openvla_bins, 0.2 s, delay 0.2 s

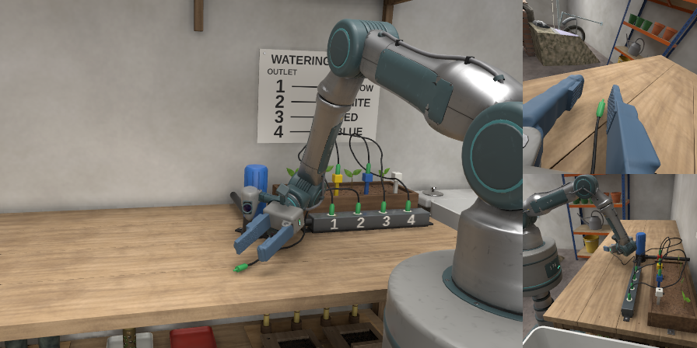R -39 148 945, -60 45 -67, -79 -21 57, 42. Base. Camera 405, 3 -98 -22

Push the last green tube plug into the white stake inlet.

127 137 130 128 128 128 59 128 128 128
